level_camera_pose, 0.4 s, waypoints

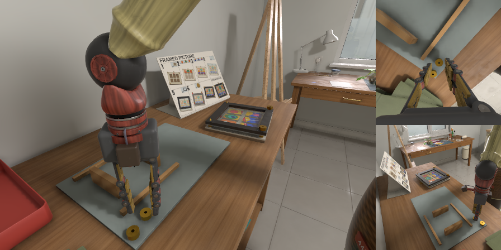R -99 319 289, 1 100 0, 99 -1 13, 38. Base. Camera 1218, -1 44 90, 100 1 0
R475580322501600500599499513038 B500500500

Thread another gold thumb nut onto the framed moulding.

R475580323501600500599499513038
